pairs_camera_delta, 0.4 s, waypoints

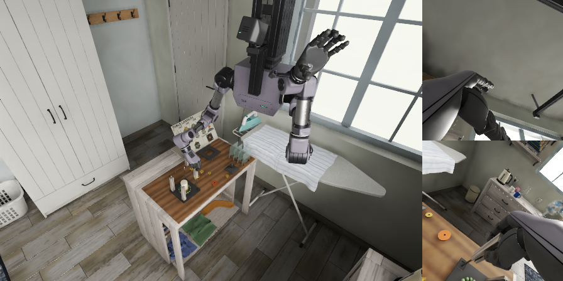R -102 180 1540, 1 79 61, 77 38 -51, 16, tips 15 31 124, 22 62 125, 5 61 125, -12 43 56, -28 40 51. L 288 -225 618, -10 38 -92, -35 85 39, 96, tips 15 12 123, 26 -105 124, 5 -106 125, -16 -106 122, -40 -102 103. Base. Camera 1322, 0 -79 -61

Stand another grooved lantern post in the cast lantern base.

R: position x=-1 y=+53 z=+40 rotation rx=-0.5 ry=-0.2 rz=+0.4 grip=-14 thumb thumb_x=+3 thumb_y=+24 thumb_z=-9 index index_x=-1 index_y=-13 index_z=-4 middle middle_x=+0 middle_y=-11 middle_z=-5 ring ring_x=+0 ring_y=+0 ring_z=+0 little little_x=+0 little_y=+0 little_z=+0 | L: position x=+0 y=+0 z=+0 | base forward=+0 left=+0 turn_left=+0.0
